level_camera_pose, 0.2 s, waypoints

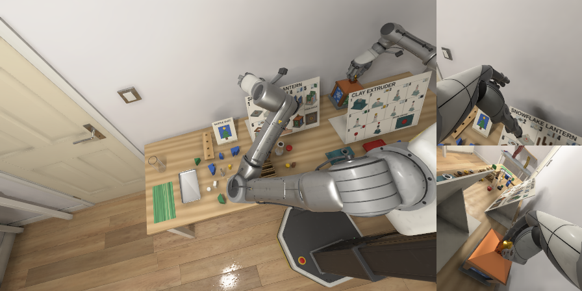R 649 875 892, 0 100 0, -98 0 -21, 17, tips 16 33 134, 26 66 136, 7 66 135, -11 43 68. L 79 595 633, 35 72 59, 79 11 -61, 104, tips 9 10 133, 25 -112 135, 7 -113 135, -11 -113 131. Base. Camera 1853, -13 86 50, 99 15 0
R662719473500600500402500479017t500500500i500500500m500500500r500500500 L520649408535572559579511439104t500500500i500500500m500500500r500500500 B500500500

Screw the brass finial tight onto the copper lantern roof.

R662719473500600500400500503001t502522493i498487496m500490496r500501495 L520649408536572559578511439104
